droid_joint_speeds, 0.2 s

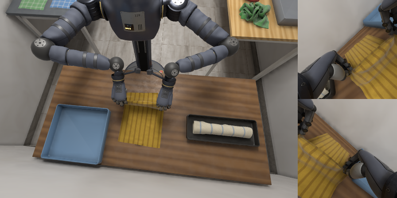R joints 98 28 -108 119 -137 78 -80, 515 -43 116, 14 1 -99, 99 4 14, 0, tips 15 40 125, 22 52 126, 4 52 126, -13 47 122, -28 49 110. L joints 75 54 -82 122 42 -66 62, 535 156 115, 13 -3 -99, -96 23 -14, 0, tips 15 -40 124, 23 -48 125, 5 -50 125, -13 -47 122, -28 -49 109. Torso joints 693. Base. Camera 754 125 877, -32 -4 -95, -4 100 -3

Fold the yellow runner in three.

[0.10, 0.05, 0.07, -0.42, -0.06, -0.30, -0.31, 1.00, 0.000, 0.000, 0.000, 0.000, 0.000, 0.000, 0.000, 0.000, 0.000, 0.000, 0.000, 0.000, 0.000, 0.000, 0.000, 0.10, -0.22, 0.14, -0.48, -0.01, 0.21, -0.24, 1.00, 0.000, 0.000, 0.000, 0.000, 0.000, 0.000, 0.000, 0.000, 0.000, 0.000, 0.000, 0.000, 0.000, 0.000, 0.000, 0.000, 0.000, 0.000, 0.00]
